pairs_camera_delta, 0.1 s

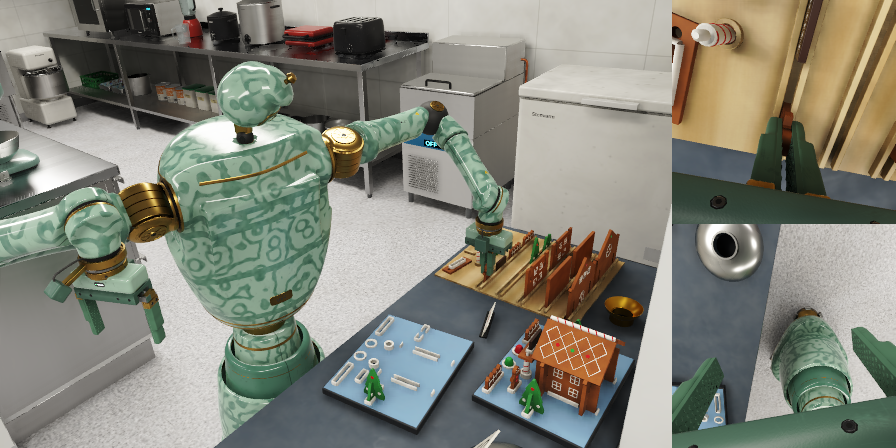R -344 175 912, 9 88 46, -95 -6 30, 110. L 402 121 1472, 9 88 47, 74 26 -62, 6. Base. Camera 871, -9 -88 -47

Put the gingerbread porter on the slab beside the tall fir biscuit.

L: position x=+0 y=-4 z=-2 grip=-1 | base forward=+0 left=+0 turn_left=+0.0
